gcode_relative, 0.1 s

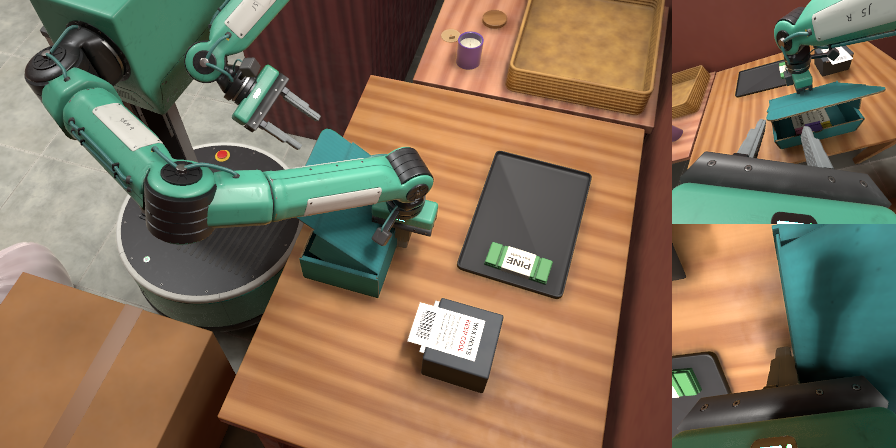R 682 -150 31, -1 1 -100, -99 -13 1, 0. L 464 -107 208, 83 7 -56, -16 -93 -34, 52. Base. Camera 928 -771 1103, -30 47 -83, 89 44 -7

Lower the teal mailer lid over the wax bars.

T1 G91 G1 X0.0 Y0.0 Z0.0 A0.0 B0.0 C0.0 S0.3
T2 G91 G1 X7.7 Y-4.5 Z8.4 A2.8 B1.2 C-2.2 S84.5
